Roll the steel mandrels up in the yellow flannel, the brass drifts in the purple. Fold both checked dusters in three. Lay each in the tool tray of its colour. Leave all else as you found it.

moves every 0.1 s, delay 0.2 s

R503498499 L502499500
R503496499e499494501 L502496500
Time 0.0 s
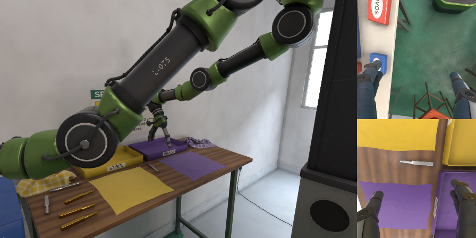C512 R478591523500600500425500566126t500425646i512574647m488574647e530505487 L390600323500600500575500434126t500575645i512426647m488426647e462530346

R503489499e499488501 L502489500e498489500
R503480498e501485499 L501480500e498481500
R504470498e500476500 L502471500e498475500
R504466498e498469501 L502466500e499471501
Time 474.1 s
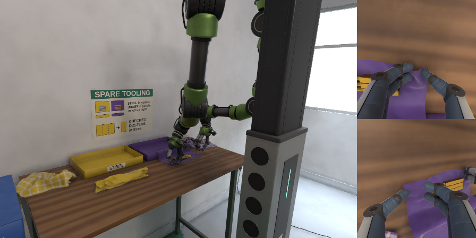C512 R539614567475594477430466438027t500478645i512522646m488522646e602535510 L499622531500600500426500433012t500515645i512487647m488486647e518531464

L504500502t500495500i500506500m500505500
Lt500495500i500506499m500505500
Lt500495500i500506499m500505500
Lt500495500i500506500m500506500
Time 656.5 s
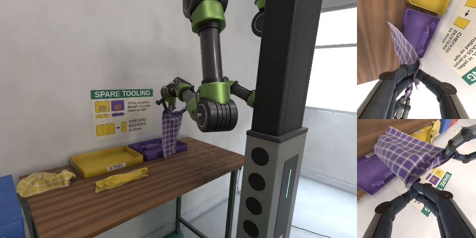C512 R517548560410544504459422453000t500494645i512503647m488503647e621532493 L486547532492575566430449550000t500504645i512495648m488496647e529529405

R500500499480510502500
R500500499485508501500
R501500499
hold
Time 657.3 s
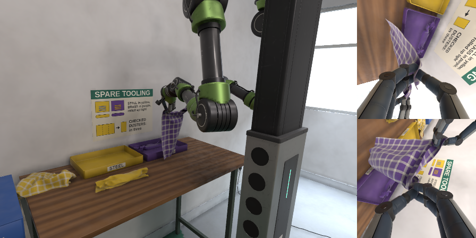C512 R517548560410543505457412480000t500494645i512503647m488503647e617533494 L486547532492575566430449550000t500504645i512495648m488496647e529529405

hold
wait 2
R500500500494503501500
R500500500488507502500
R500500500482509502500
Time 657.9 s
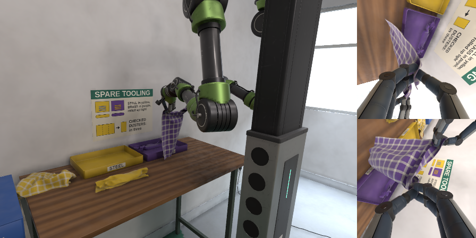C512 R517548560410543505457412481000t500494645i512503647m488503647e617533494 L486547532492575566430449550000t500504645i512495648m488496647e529529405

R501499499480510502500
R501499499479510502500
R501499499478510502500
R501500499478510503500
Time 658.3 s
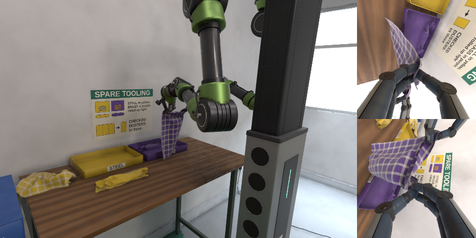C512 R517548560409541506459409507000t500494645i512503647m488503647e615533495 L486547532492575566430449550000t500504645i512495648m488496647e529529405

R501500500477510503500
R501500500477509502500
R500499500477509502500
R500499500478509501500
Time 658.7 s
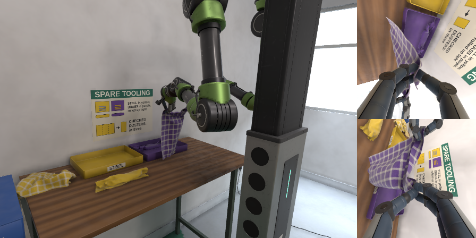C512 R517548560408540506464412530000t500494645i512503647m488503647e613534496 L486547532492575566430449550000t500504645i512495648m488496647e529529405

R500500499478510500500
R501500499479510500500
R501500499478509499500
R501499500478509499500
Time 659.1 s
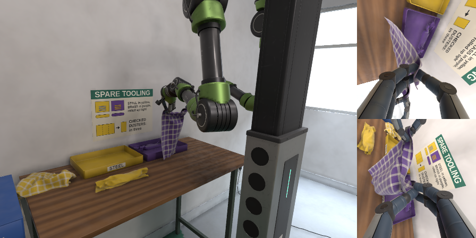C512 R517548560409540506469422554000t500494645i512503647m488503647e611534498 L486547532492575566430449550000t500504645i512495648m488496647e529529405

R500499500478509499500
R500499499478510500500
R501500499478510500500
R501499499477510500500
